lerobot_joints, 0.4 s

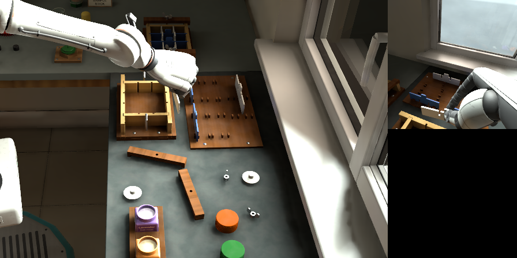R joints 4 0 112 26 34 -16, 657 78 126, 11 44 -89, 98 -20 2, 0, tips 21 58 176, 24 77 178, 9 63 90, -14 59 80, -31 59 72. Torso joints 278. Base. Camera 273 -1226 1131, 25 72 -65, 96 -28 5
{"j1.pos": 3.7, "j2.pos": 0.2, "j3.pos": 111.7, "j4.pos": 25.8, "j5.pos": 33.9, "j6.pos": -16.2, "grip.pos": 0, "thumb_x.pos": 21.4, "thumb_y.pos": 57.5, "thumb_z.pos": 176.4, "index_x.pos": 23.6, "index_y.pos": 77.1, "index_z.pos": 177.9, "middle_x.pos": 8.9, "middle_y.pos": 63.1, "middle_z.pos": 90.1, "ring_x.pos": -14.0, "ring_y.pos": 59.3, "ring_z.pos": 80.4, "little_x.pos": -30.9, "little_y.pos": 59.1, "little_z.pos": 72.4, "t1.pos": 278.2, "forward.pos": 0.0, "left.pos": 0.0, "turn_left.pos": 0.0}

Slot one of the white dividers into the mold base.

{"j1.pos": -2.3, "j2.pos": -7.9, "j3.pos": 120.3, "j4.pos": 19.4, "j5.pos": 30.8, "j6.pos": -5.3, "grip.pos": 0, "thumb_x.pos": 23.3, "thumb_y.pos": 73.3, "thumb_z.pos": 170.9, "index_x.pos": 26.0, "index_y.pos": 62.0, "index_z.pos": 172.2, "middle_x.pos": 8.8, "middle_y.pos": 63.6, "middle_z.pos": 89.5, "ring_x.pos": -14.7, "ring_y.pos": 60.5, "ring_z.pos": 79.9, "little_x.pos": -30.4, "little_y.pos": 59.0, "little_z.pos": 72.7, "t1.pos": 278.2, "forward.pos": 0.2, "left.pos": 0.0, "turn_left.pos": 0.0}
